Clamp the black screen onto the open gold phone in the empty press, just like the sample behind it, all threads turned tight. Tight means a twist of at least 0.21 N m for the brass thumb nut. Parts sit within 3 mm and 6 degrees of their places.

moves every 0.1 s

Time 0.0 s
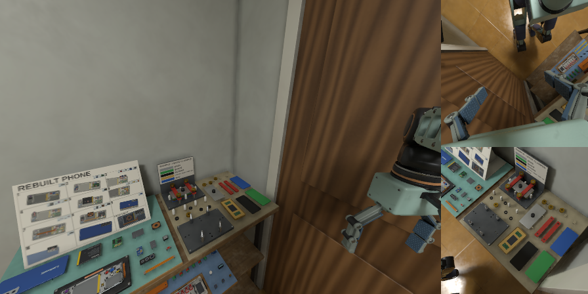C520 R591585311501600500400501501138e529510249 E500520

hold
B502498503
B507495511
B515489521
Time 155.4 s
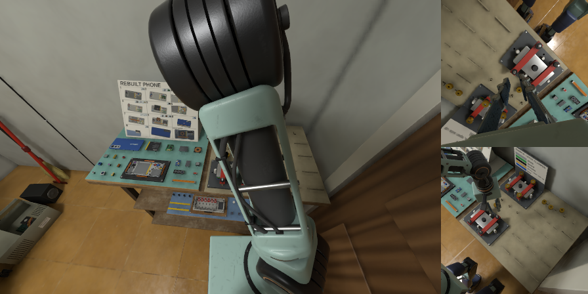C549 R528625358500600500437500422026e500511288 E500549

hold
hold
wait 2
R499501500
R499503501499500499500e502500502
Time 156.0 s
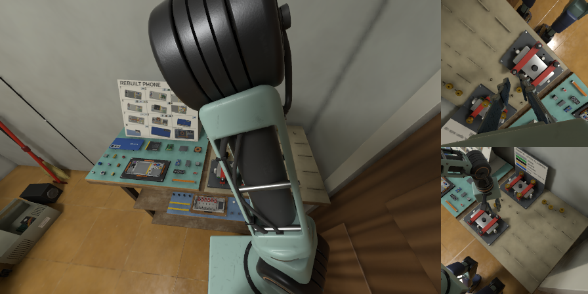C549 R528624358500600500437500422026e500511288 E500549

R498505501498500499500e505500505
R497506502497501499500e507500508
R495508502497501499500e508501509
R493509503497501499500e510501510
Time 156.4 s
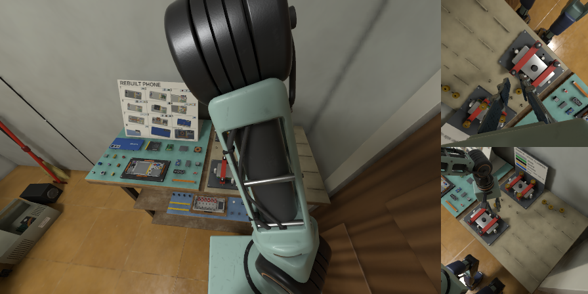C549 R527627359502600496436498423026e502511291 E500549

R492508505497501499500e513500511
R491507507498502499500e515500512
R489506508498502500500e516500512
R487505509499502500500e518500511
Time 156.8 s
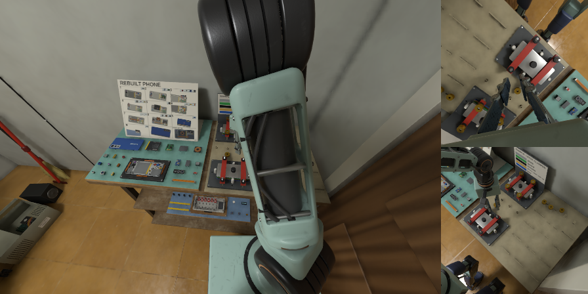C549 R523630362503600492435496424026e508512296 E500549

R486502512e518500509
R486499513502502501500e519499508
R486497514502502501500e519499507
R486495514503502501500e517499506
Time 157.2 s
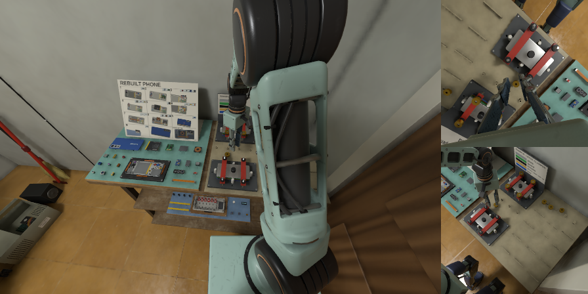C549 R517630368503600493433497426026e516512300 E500549

R486494514503502502500e516499504
R488492513504502502500e514499502
R490492512504502502500e512499501
R492493509e510499501
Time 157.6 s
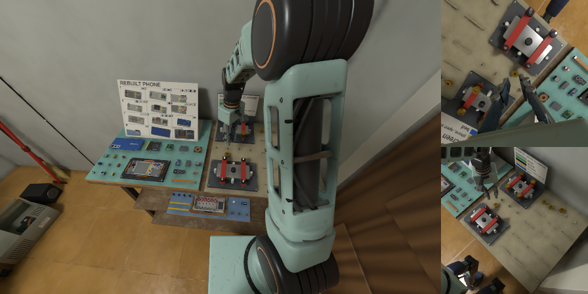C549 R512627374501600498430500428026e522511301 E500549

R495495506502501501500e507500501
R497497504e504500500
hold
hold
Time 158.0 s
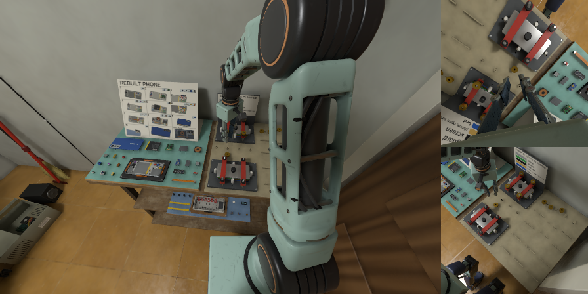C549 R511625375501600500430501429026e524511301 E500549

R500502500500500500503
R500508500
R500518500500500500512
R499534500
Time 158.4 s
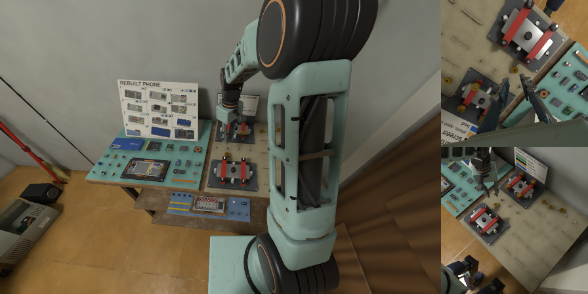C549 R510628375501600500430501429030e524512303 E500549

R499547500500500500506
R500547500
R500538500
R500522499
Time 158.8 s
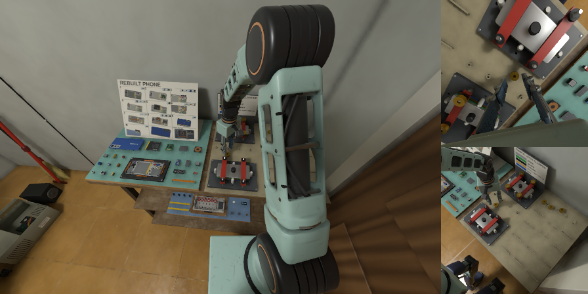C549 R510648376501600500430500429040e522519312 E500549

R500511500
R500503500
hold
hold
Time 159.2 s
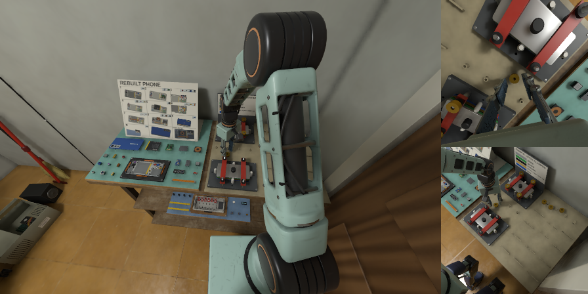C549 R510651375500600500430501429040e521520314 E500549

hold
hold
R500504500
R500509500
R500511500
